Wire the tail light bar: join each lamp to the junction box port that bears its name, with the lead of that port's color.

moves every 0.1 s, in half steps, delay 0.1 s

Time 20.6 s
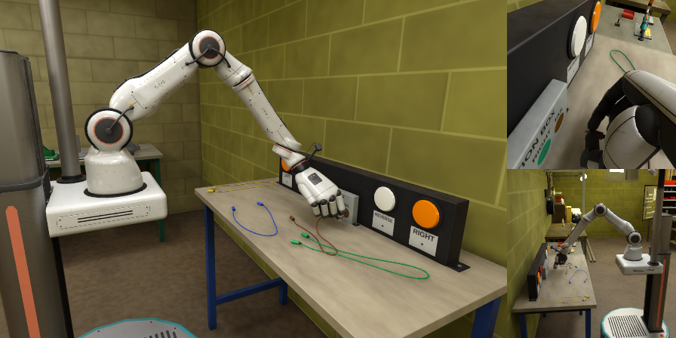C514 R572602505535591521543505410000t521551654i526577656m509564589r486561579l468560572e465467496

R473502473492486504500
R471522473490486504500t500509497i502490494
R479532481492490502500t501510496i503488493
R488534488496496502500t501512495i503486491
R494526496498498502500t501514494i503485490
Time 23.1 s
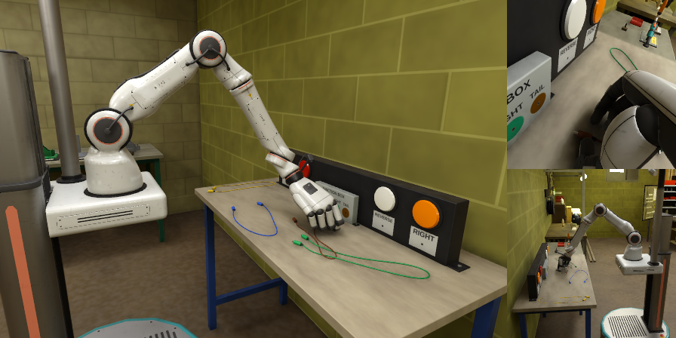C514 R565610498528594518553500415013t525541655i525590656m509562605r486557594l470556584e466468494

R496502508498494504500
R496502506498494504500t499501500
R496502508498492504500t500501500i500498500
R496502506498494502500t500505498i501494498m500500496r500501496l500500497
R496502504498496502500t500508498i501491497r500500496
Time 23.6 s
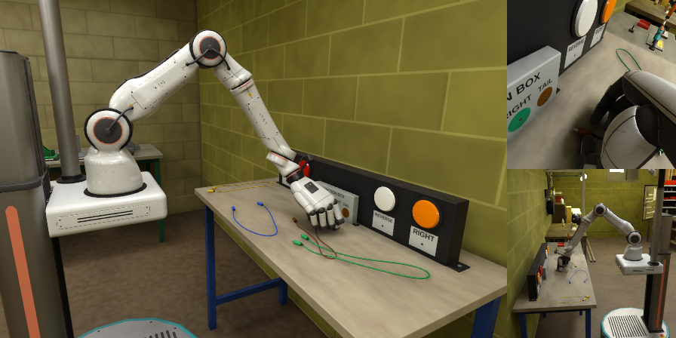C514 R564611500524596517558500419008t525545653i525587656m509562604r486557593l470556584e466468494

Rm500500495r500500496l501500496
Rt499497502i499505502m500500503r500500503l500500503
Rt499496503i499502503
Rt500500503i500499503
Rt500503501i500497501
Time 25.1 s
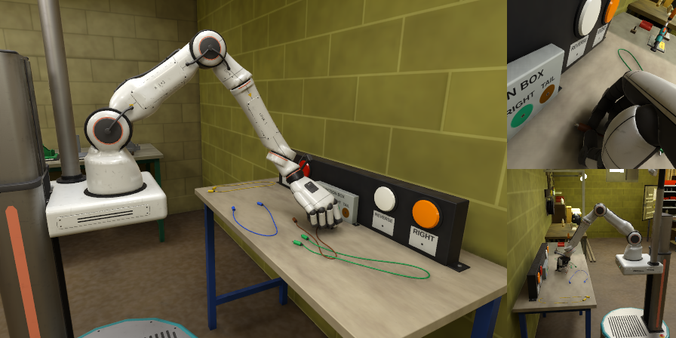C514 R564611501523596517559500419000t525553653i528578655m509562598r486558588l470557579e466468494

Ri500485492m500500496r499501496l500501497
Rm500500496r499501496l500501497
Rm500500496r499501496l500501497
Rm500501496r500501496l500501497
R498496498
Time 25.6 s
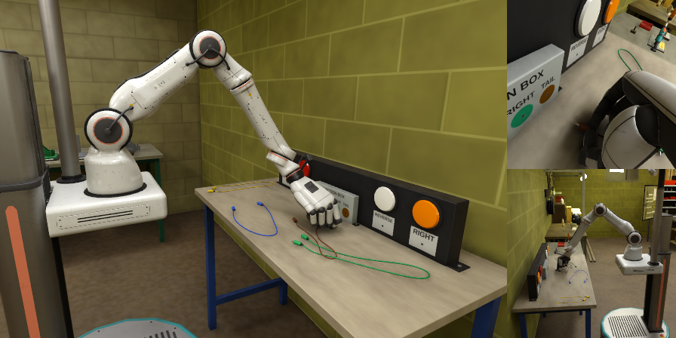C514 R564611501523596517559500419000t525554653i526578655m509562592r486558582l469559574e466468494

R498484498500500498500m500502498r500502498
R498464498t502514493i502488494m500501498l500501499
R498442500502504498500t502510495i502491496m500501498r499502498l500501499
R496436498504508498500t501507497i501494498r499502498
R492450498508518498500i501494497r500501499
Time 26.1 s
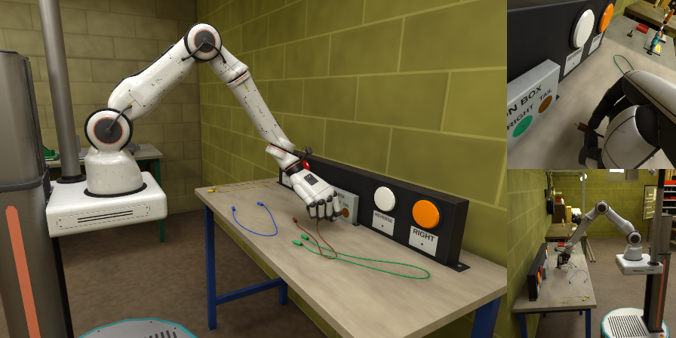C514 R564600500525595518557500418000t525553654i526579656m510564588r485561579l469560572e461462493

R494478502508524500500t501509496i501491496m500500501
R510516510506520502500t501511495i502489494
R522538515504512502500t502513494i503488493
R522536511502506502500t502515493i503486492
R514522508t502516492i503485491r499500500
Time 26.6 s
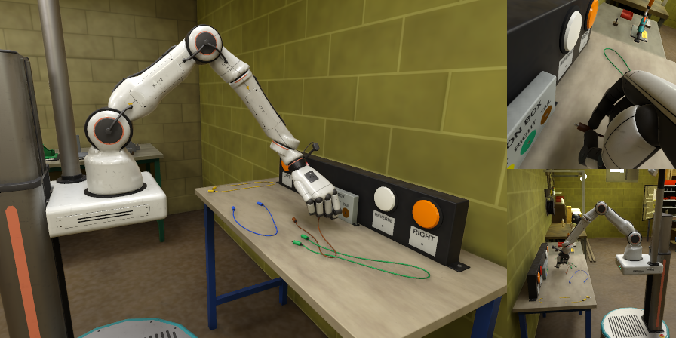C514 R567604503527594519544505410000t525554654i527579656m509564589r486561579l469560572e465467496

R506508502
Rt502514492i502486492
Rt501510495i501491495m500500499r500501499
R498498500t501506497i501494497
Rr500501500
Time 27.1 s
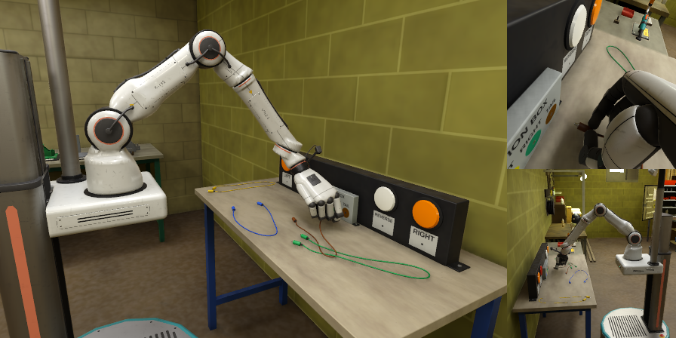C514 R568605503527594519544505410000t525554654i526579656m510564588r486561578l468560572e466468496

hold
Rm500500501
R498498500
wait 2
R516496508
R532496515
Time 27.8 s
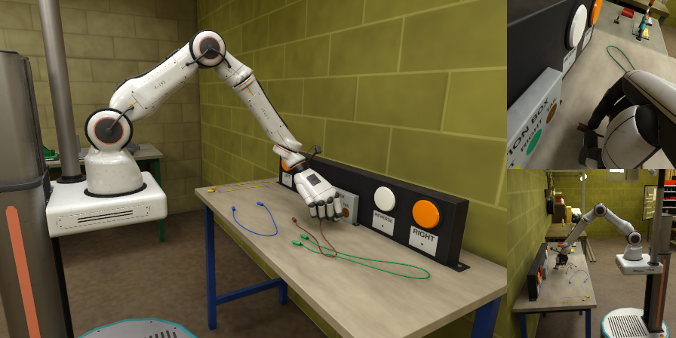C514 R568605504527594519544505410000t525553654i526579656m510564589r486562579l468560572e465468496

R535496517
R528496513t501508496i501493497
R520496509t501507496i501494497
R512498506
R508496504
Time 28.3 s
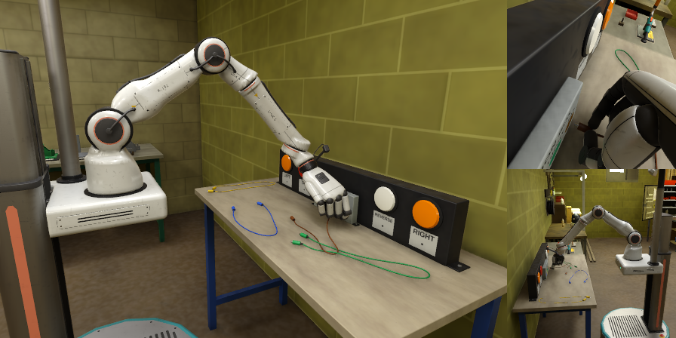C514 R576604507527594518544505410000t525553654i526579656m510564589r486562579l468560572e469473498

R506496504
R504498502502500498500
R502498502502500496500
R502496500502500496500
R502494502502500496500t502509496i501492496
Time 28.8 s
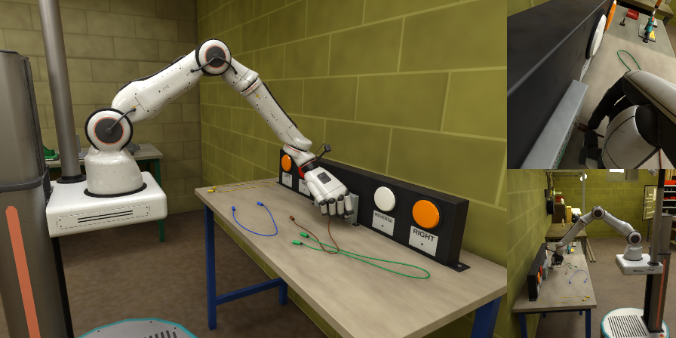C514 R578604508529594519544505410000t524553654i526579656m510564589r486562579l468560572e469474498

Rt503511495i502490495
R502494502502500498500t503513494i502489494
Rt503515493i503487493
Rt503516491i503485491
Rt503517491
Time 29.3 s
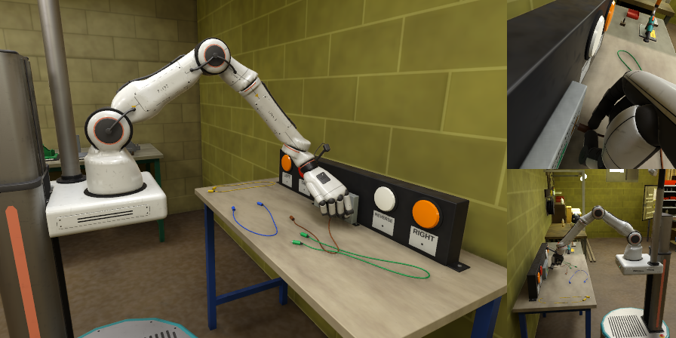C514 R578604508530593520544506410000t524554654i527579656m509564589r486562579l468560572e469473498

Ri503484491
R502496500500500498500t504517491
R502494502
R502492504502498496500
R504492508
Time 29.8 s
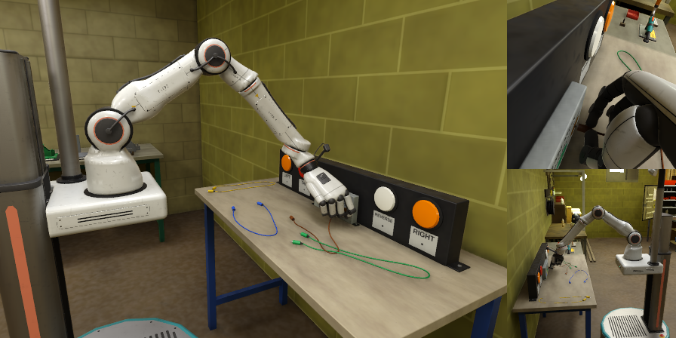C514 R578604508531593520544505410000t524555654i530579657m510564589r486562579l468560572e469473497

R506494510i499483488
R508492512
R510492514
R512492514
R510494514
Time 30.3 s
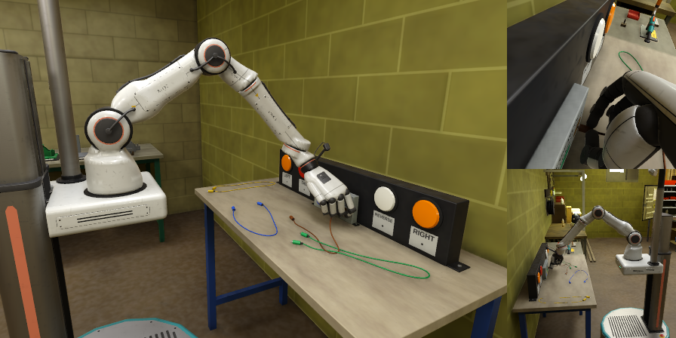C514 R579603509532592521544505410000t523555654i529580657m510564589r486562579l468560572e469473498

Rt506515491i501482489
hold
hold
hold
hold
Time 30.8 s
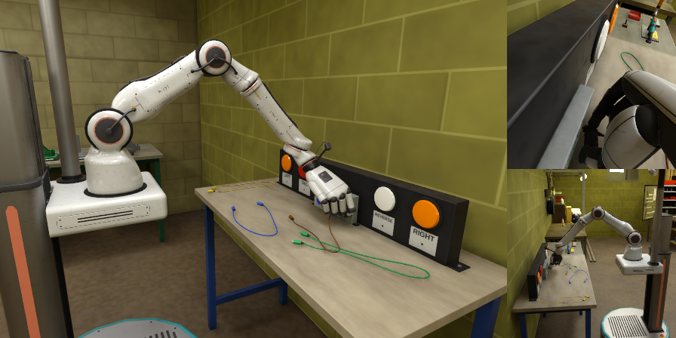C514 R580603510532592521544505410000t525554654i526580657m510564589r486562579l468560572e469474498

hold
R502498504
hold
R504500504
R506500504500500500500
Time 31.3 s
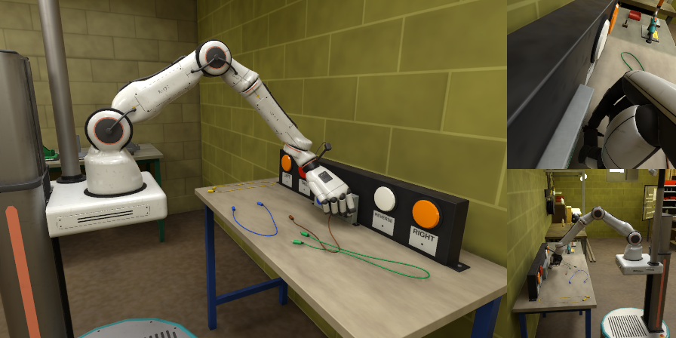C514 R581603510532592521544505410000t525554654i526580657m510564589r486562579l468560572e470474498

R506500506
R508496508t504516492i503484491
R510496508
hold
R504496506
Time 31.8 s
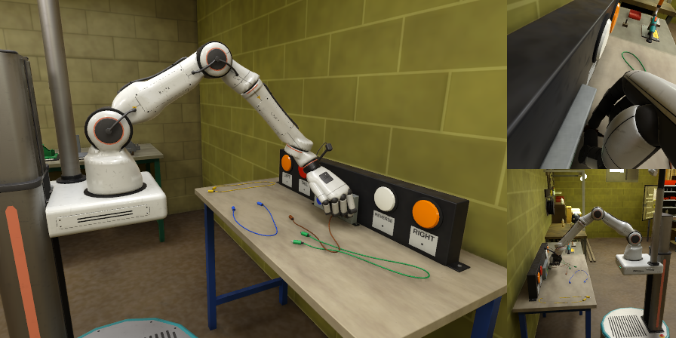C514 R582604510532593521544505410000t525554654i526580656m510564589r486562579l468560572e470475499

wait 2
R502496502
R498496498t503512494i503487493
Rt501504498i501496498
Rt500499500i500501500
hold
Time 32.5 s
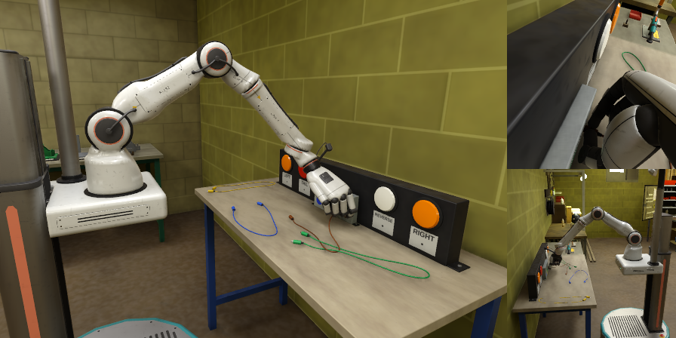C514 R581603510532592521544505410000t526554654i526580656m510564589r486562579l468560572e470475498

Rt499498500i499502500
R498500500t500497500i500502500
Ri500502500
Rt500499500i500502500
R496496498t500499500i500502500
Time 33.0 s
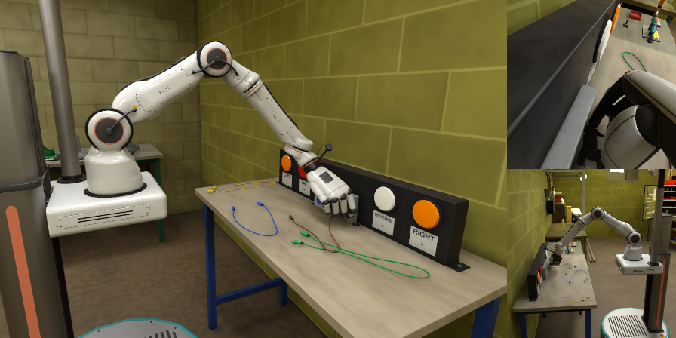C514 R581603510532592521544505410001t525551654i526583657m510564589r486562579l468560572e470475498

R488488492t500494500i499506500m500498507r500499502l500499502
R478476487t499494500m500499508r500497509l501496505
R463464479m499499508r500498506l501496508
R453460475m499500508r500498510l502496506
R457464477m499499508l501499506
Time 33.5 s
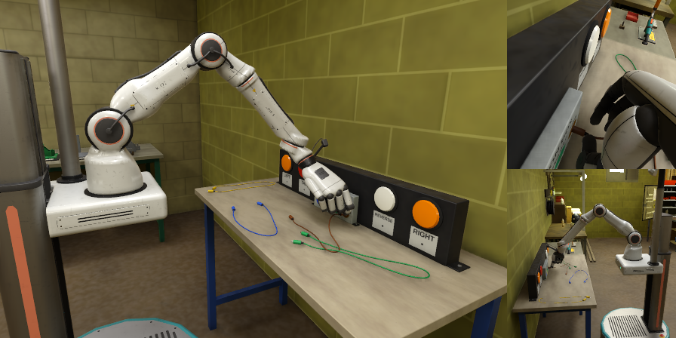C514 R574597507532592521544505410010t524545654i525589657m509562599r486559587l469555579e464466496

R470476485m500500503r500498506l501500505
R484490492m500500503r500500503
Rm500500502r500499502
R498500498r500500501
hold
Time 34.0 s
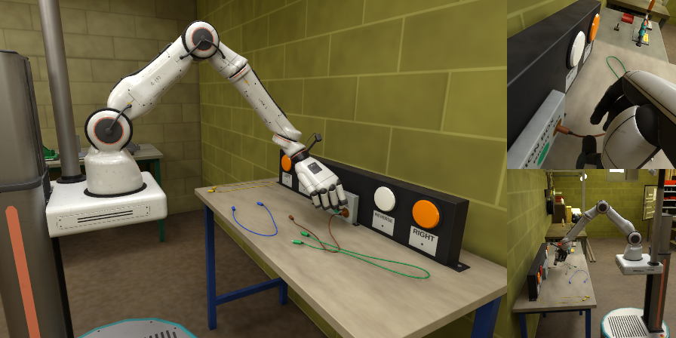C514 R570594505532592521544505410009t524544654i525590657m509561605r486557594l470555584e461463494

hold
hold
hold
R498498498
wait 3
R498498494500494500500
R496498488498486502500
R493498482498478504500
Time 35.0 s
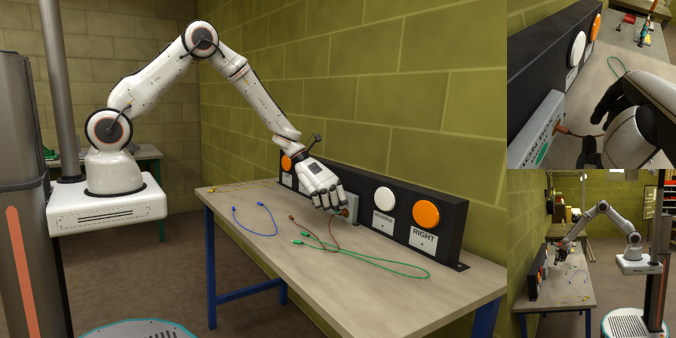C514 R570594503530593522548505413009t524544654i525590657m509561605r486557594l470555584e461462493

R489496480500470504500
R485496476500466506500
R483498474498466506500
R485498474498466504500
R483498474500464504500
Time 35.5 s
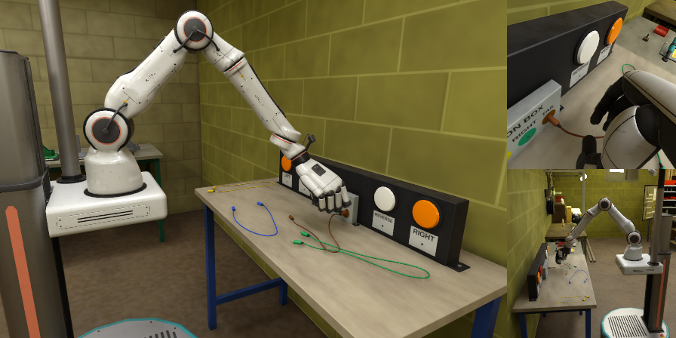C514 R566594498518594528572507431009t524545654i525590657m509561605r486557594l470555584e458457485

R483496474500464504500
R483498476500464502500
R485498476502466502500
R483498476502464502500
R485496476500464500500
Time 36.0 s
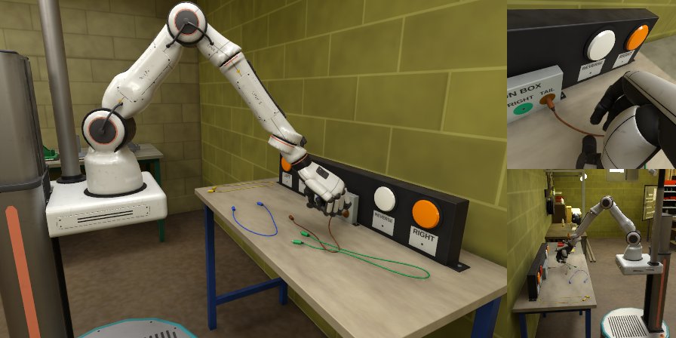C514 R561594492505595531591509459009t524545654i525590657m509561605r486557594l470555584e457455476

R483498476500466500500
R483498476502466500500
R483498476502466498500
R485496476502464498500
R485498476502464498500
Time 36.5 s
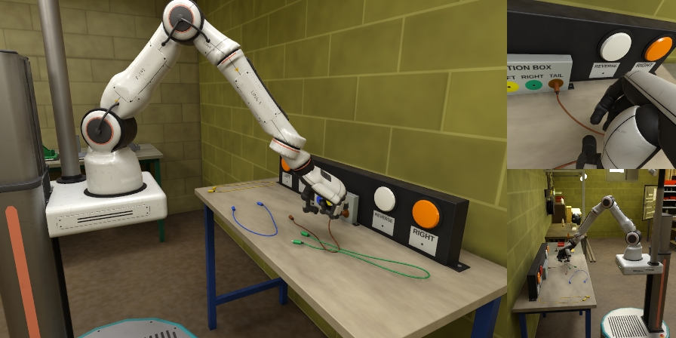C514 R556594486496595531599507492009t524545654i525590657m509561605r486557594l470555584e457455468

R485498476500466498500
R485498478502466496500
R485496480502466496500
R485498478502466496500
R485500480500466496500
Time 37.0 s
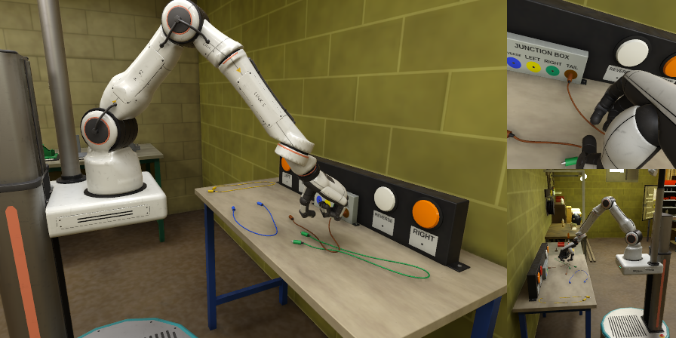C514 R552594480489595529597504525009t524545654i525590657m509561605r486557594l470555584e459458461

R485500480500466496500
R485504480502468496500
R485510482502470496500
R490512488500478496500
R492510492500486498500
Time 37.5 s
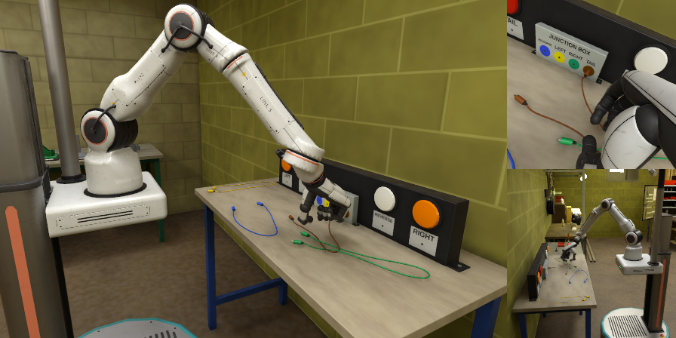C514 R549596475485596524586500552009t524545654i525590657m509561605r486557594l470555584e463462456

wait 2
R498498500500500500500
hold
R498500502
R494508508500494500500
R490518514500488500500
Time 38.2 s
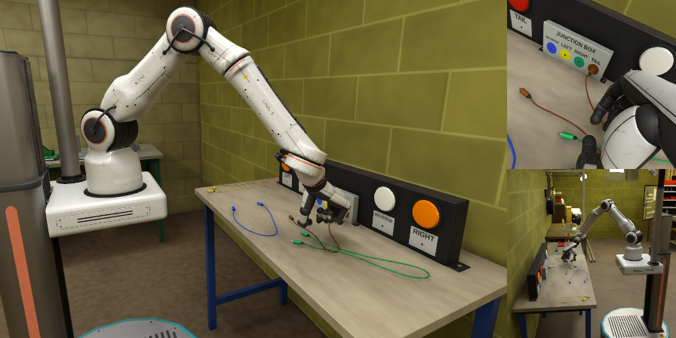C514 R548597474484596524584500554009t524545654i525590657m509561605r486557594l470555584e464464455

R489532522500484500500
R485544526500480500500
R487544520500484500500
R492534510500492498500
R494526506
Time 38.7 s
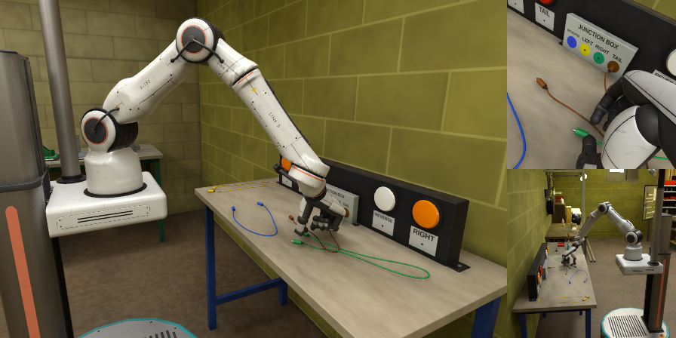C514 R546607480481596521575500566009t524545654i525590657m509561605r486557594l470555584e470470456

R496520504
R498510502502500500500
Rt500499501
Rt499504501i500496501
hold
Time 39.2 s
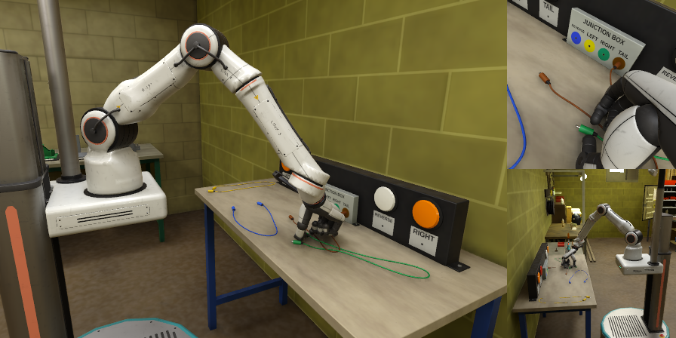C514 R545610480481596522574500567009t525545654i525588656m509561605r486557594l470555584e471472456

Rt499505500
R494504498t500503500i499502500
Rt501503500i500502500
Rm500500501
Rt500503500
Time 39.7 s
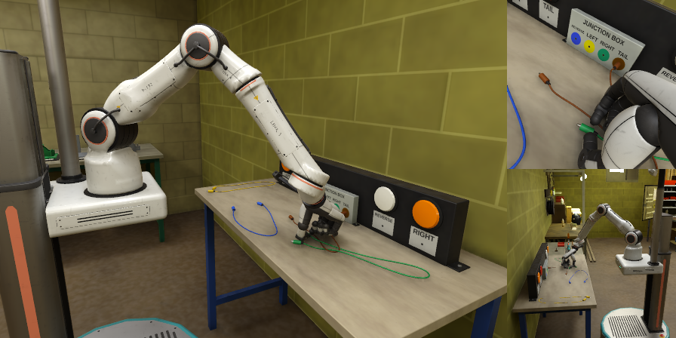C514 R545610480481596522574499567003t524551655i525588656m509562605r486557594l470555584e471472456

Rt500503500
Ri499501501
Rt500503500
hold
Rt500502500
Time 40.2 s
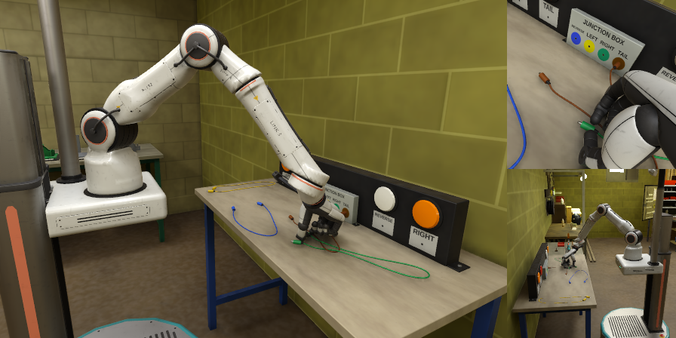C514 R545610480481596522574499567000t525555655i525589656m509561605r486557594l470555584e471472456

Rt500503500
hold
Rt500503500
Rt500503500
Rt500503500
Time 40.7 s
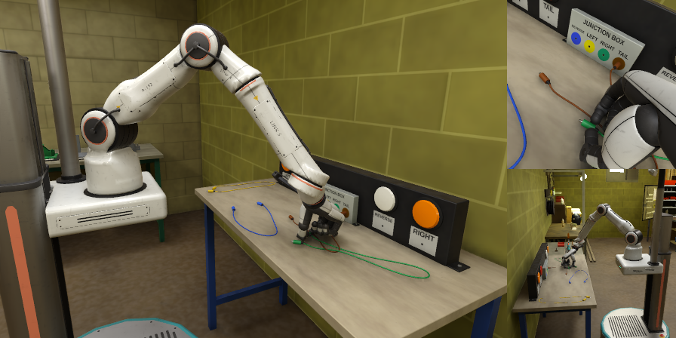C514 R545610480481596522574499567000t525558655i525589656m509561605r486557594l470555584e471472456

Rt500501498i500498500
Rt501508495i501491497m500500496r500500497l500501498
Rt502514491i503484494m500499495r500500496l501501496
Rt502516491i503483492r500500496
Rm500500495r500500496l501501496
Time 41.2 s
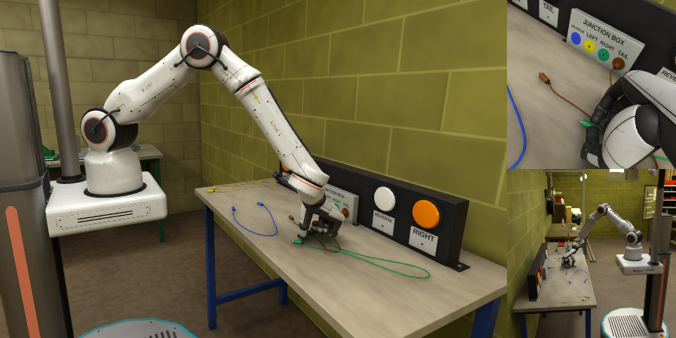C514 R546610480481596522574499567000t525561653i526586655m509561601r486557591l470556581e471472456

Rm500500495r500500496l501501497
Ri503485493r500501496l501501497
Rm500500496r500501496l500501497
R494492498m500500496r500501496l500501497
R494474500
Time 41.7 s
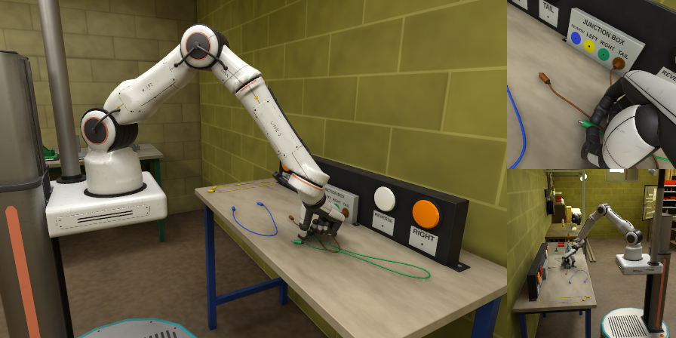C514 R545610480481596522574499567000t524561653i526586655m509561595r486558585l470558576e471472456

R500452504498506500500t502513492i502486494m500501496r499501496l500501497
R502436510496514502500t502511494i502489495l500501497
R504440514496522504500t502509495i502491496r499501497
R505462518496530506500t502511494i502489495m500502498r500502498
R505478522496534506500t502513493i502487494
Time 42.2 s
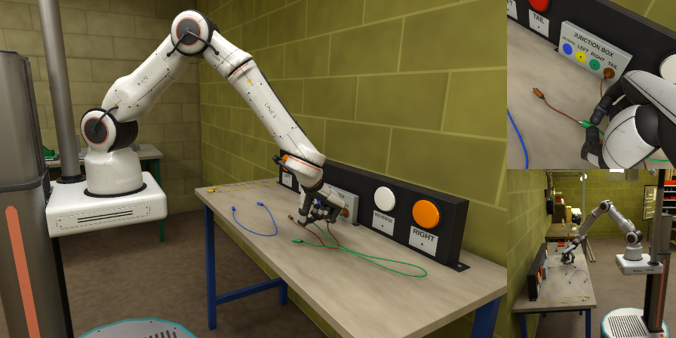C514 R546598482482596522582502557000t525561654i526586655m509562590r486559580l469559572e463461460

R507484522494536504500t502515491i502485493r500502499
R507488522494536502500
R505490522496534502500t503516491i503484493
R505490524496534502500
R507490522494536500500
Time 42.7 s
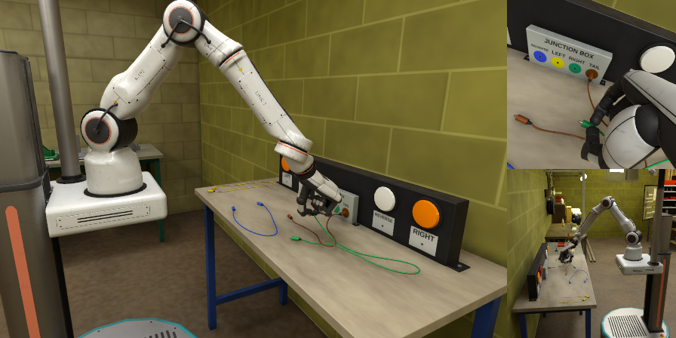C514 R548595488486596525596508526000t525561654i526586656m509564589r486561579l469559572e457455467

R507492522494536500500
R505494524496534500500
R507494526496534498500
R507494526496534496500
R507494526496536496500
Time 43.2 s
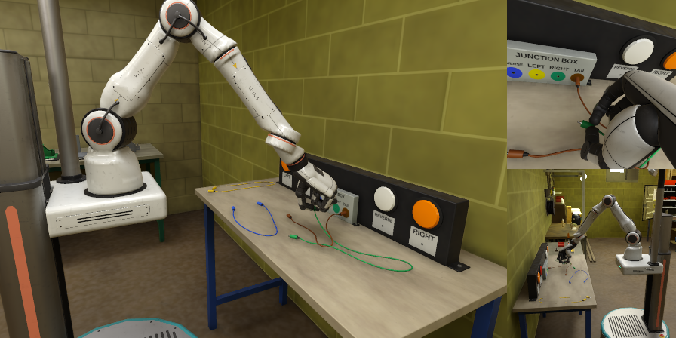C514 R551593495494597525599508491000t525561654i526586656m509564589r486561579l469559572e453452475

R505496524496534496500
R505498526496534494500
R507500526496534492500
R509502528496534492500
R507504528498536492500
